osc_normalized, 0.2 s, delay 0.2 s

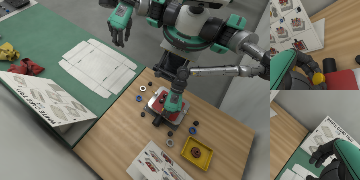R 468 -178 360, 0 0 -100, 100 -1 0, 23, tips 15 28 124, 24 66 126, 6 66 125, -10 40 66, -21 39 60. L 534 113 102, -1 0 -100, -96 -27 1, 17, tips 23 -31 124, 25 -65 125, 5 -60 124, -10 -43 56, -22 -42 51. Base. Camera 842 98 766, -43 -24 -87, -53 85 3

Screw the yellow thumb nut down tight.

[0.000, 0.000, 0.000, 0.000, 0.000, 0.000, 0.53, 0.000, 0.000, 0.000, 0.000, 0.000, 0.000, 0.000, 0.000, 0.000, 0.000, 0.000, 0.000, 0.000, 0.000, 0.000, 0.000, 0.000, 0.000, 0.000, 0.000, 0.000, 0.56, 0.000, 0.009, 0.000, -0.002, -0.012, 0.001, -0.002, -0.009, 0.000, 0.000, 0.000, 0.000, 0.000, 0.000, 0.000, 0.000, 0.000, 0.000]
